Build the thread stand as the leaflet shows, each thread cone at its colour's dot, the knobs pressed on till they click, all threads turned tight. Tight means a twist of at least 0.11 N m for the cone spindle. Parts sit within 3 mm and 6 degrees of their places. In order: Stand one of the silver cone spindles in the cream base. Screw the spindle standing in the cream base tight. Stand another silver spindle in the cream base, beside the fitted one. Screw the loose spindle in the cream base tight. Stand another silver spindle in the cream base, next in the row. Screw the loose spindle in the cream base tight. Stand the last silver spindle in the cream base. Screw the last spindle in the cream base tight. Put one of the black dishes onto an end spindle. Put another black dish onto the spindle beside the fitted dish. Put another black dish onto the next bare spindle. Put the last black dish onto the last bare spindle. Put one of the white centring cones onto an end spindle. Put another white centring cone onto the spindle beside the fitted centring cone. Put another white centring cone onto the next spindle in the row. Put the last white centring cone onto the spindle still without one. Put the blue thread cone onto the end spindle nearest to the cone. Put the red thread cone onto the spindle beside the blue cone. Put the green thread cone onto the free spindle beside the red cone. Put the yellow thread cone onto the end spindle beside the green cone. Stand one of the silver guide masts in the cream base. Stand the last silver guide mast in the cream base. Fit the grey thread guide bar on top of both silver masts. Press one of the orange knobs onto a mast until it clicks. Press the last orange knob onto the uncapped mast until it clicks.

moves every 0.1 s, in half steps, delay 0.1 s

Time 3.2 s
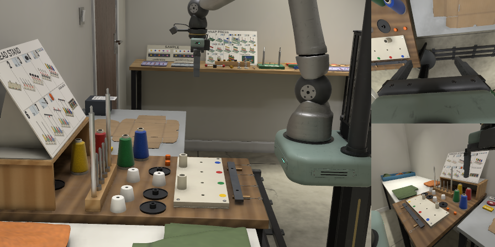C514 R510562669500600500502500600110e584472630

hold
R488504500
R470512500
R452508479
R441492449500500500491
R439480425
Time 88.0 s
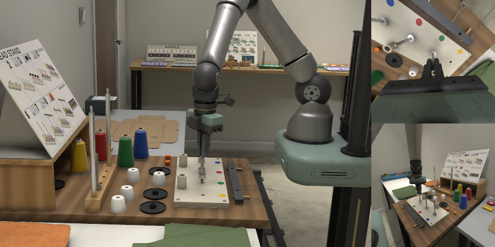C514 R513606569500600500560500420007e547489630

R500506500
R500506500
R500506500
R500506500
R500508500
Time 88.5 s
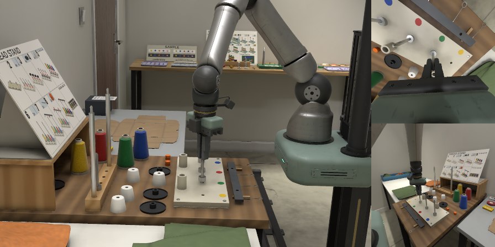C514 R513608569500600500560500420007e545489629

R500508500
R500500500
hold
hold
R498500500
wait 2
R498500500500548500500
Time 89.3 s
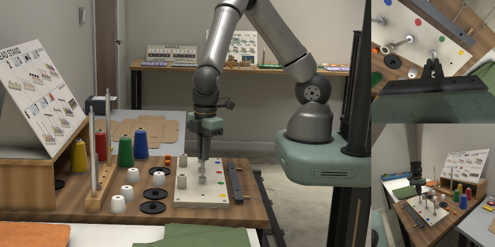C514 R514609570500600500560500420007e545490629

R498500500500598500500
R498500500500614500500
R498500500500614500500
R498500500500614500500
R498500500500614500500
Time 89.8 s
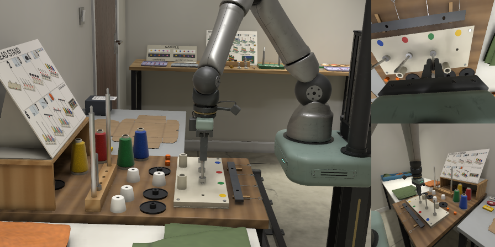C514 R514609569500600500484500401007e550485621

R498500500502614500500
R498500502502614500500
R498500502500614500500
R498500502500614500500
R498500502502614500500
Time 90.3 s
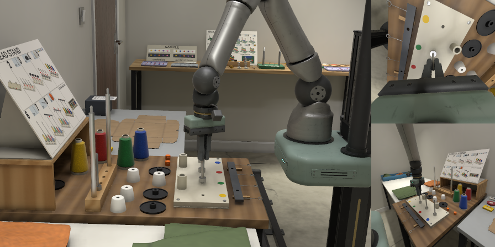C514 R514609569500600500405500469007e556482612

R500500502502614500500
R500500502500612500500
R500500502500612500500
R500500502500614500500
R500500500500614500500
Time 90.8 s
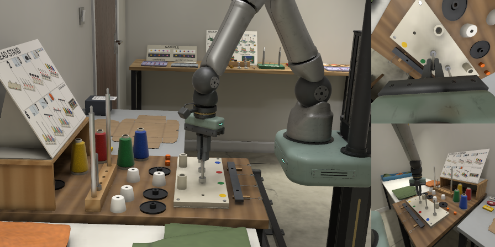C514 R513609569500600500429500570007e560481604

R500500500500612500500
R500500500500612500500
R500500500500614500500
R500500500500614500500
R500500500500612500500
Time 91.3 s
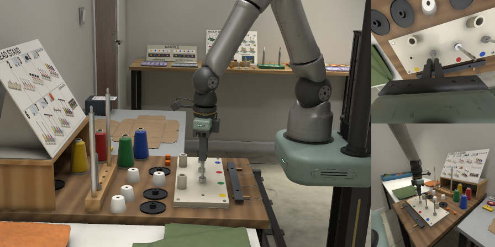C514 R513609570500600500530500595007e564480597

R500500500500612500500
R500500500500612500500
R500500500500612500500
R500500498500614500500
R500500498500614500500
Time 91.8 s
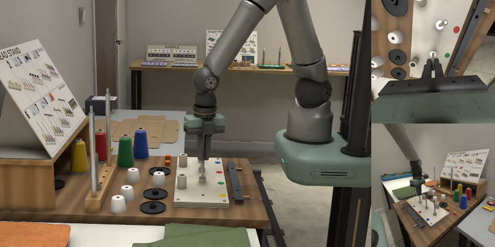C514 R513609570500600500596500528007e568481590

R500500500500612500500
R498500500500612500500
R498500500500614500500
R498502500500606500510e521510460
R498500500500566500508
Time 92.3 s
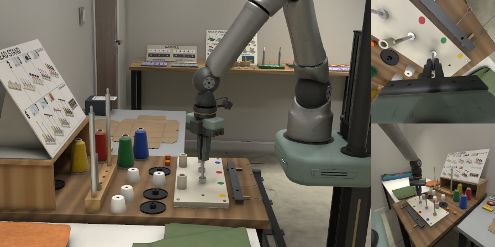C514 R514609570500600500561500420007e572482583

hold
hold
hold
hold
R500500500500452500500
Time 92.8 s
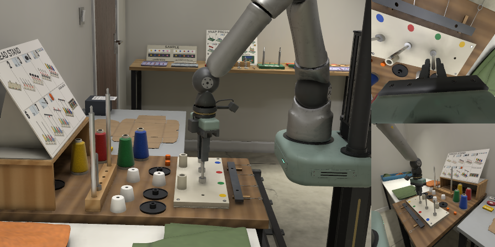C514 R513609570500600500535500406015e573483579

R500500500500404500500
R500500500500388500500
R502500498500386500500
R500500500500386500500
R500500502500386500500
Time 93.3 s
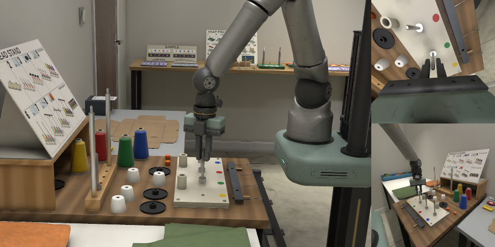C514 R514609569500600500596500471015e570482585

R500500500498386500500
R500500500500388500500
R500500500500388500500
R500500500500386500500
R500500500500386500500
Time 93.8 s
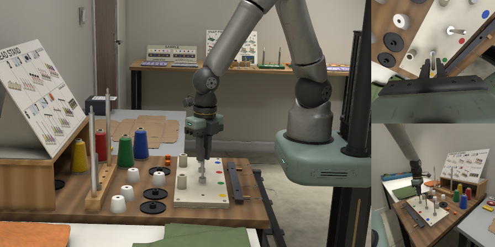C514 R513609569500600500570500571015e566481593

R500500500500388500500
R500500500500388500500
R500500500500388500500
R500500500502388500500
R500500500502386500500
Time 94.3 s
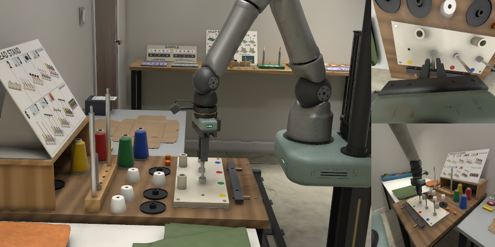C514 R513609569500600500479500598015e563481600

R500500500500386498500
R500500500500388498500
R500500500500388500500
R500500500500386500500
R500500502500386500500
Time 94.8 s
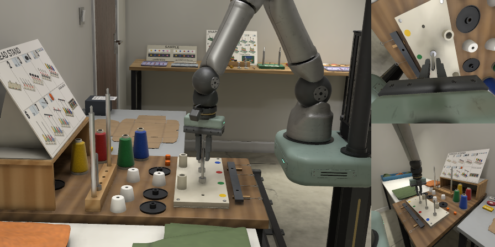C514 R513609569500600501401500516015e559481606

R500500500498388500500
R500502500500388500500
R500502500500386500500
R500500500500386500500
R500500500500388500500
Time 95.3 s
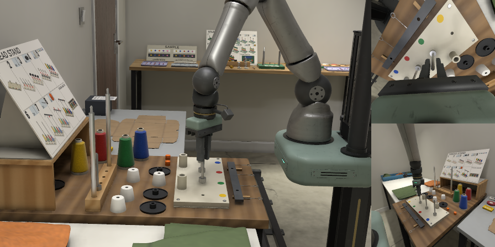C514 R513609569500600500433500426015e554483614

R500500500500388500500
R500500500500388500500
R500500500500386500500
R500500500500394498485
R500500500500436498500
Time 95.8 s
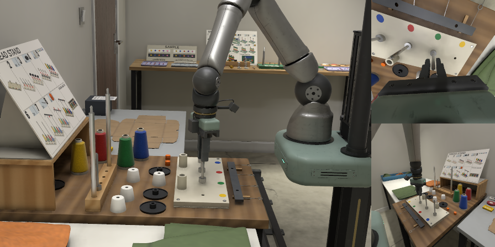C514 R513609569500600500544500410014e548487624

R500500500500480500500
hold
hold
hold
R500500500500548500500
R500500500500598500500
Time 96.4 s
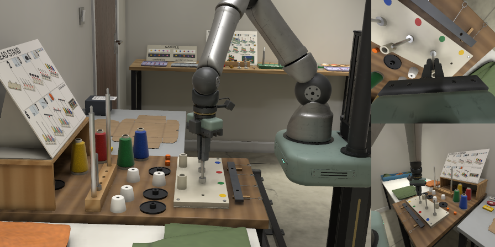C514 R513609569500600500555500417007e546489627

R500500500500612500500
R500500500500612500500
R500500500500614500500
R500500500500614500500
R500500500502612500500
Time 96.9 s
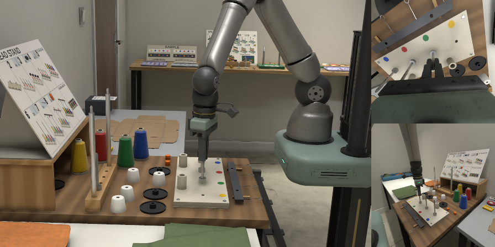C514 R513609570500600500452500412007e552484618

R500500500500612500500
R500500500500614500500
R500500500502614500500
R500500500500612500500
R500500500500612500500
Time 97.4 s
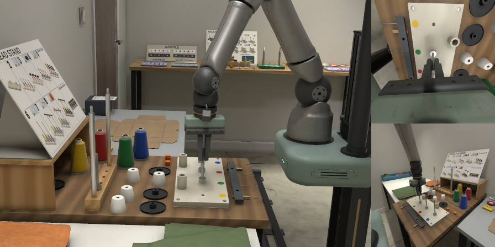C514 R514609570500600500400500502007e557482609

R500500500500614500500
R498500500500614500500
R498500500500612500500
R498500500500612500500
R498500500500614500500
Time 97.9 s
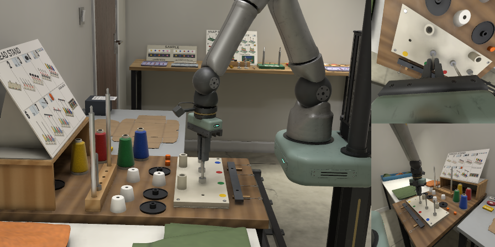C514 R514609570500600500456500590007e561481602

R498500500500614500500
R498500500500612500500
R498500500500612500500
R498500500500614500500
R498500500500614500500
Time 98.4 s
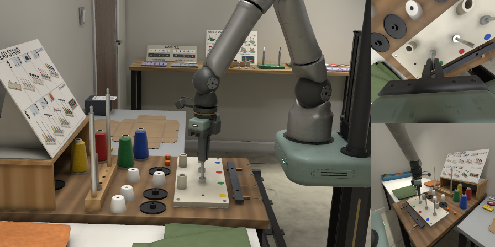C514 R514609569500600500559500581007e565481595

R498500500500612500500
R498500500500612500500
R500500500500614500500
R500500502500614500500
R500502502500612500500
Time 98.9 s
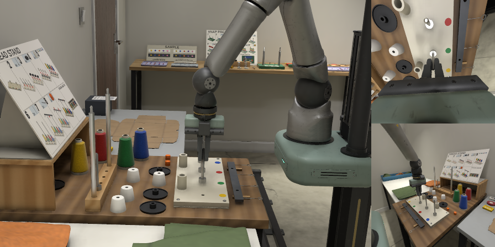C514 R513610569500600500599500484007e569481588

R500502500500612500500
R500502500500614500500
R500502500500606500510e521512458
R500500500500564500508
R500500500500520500500
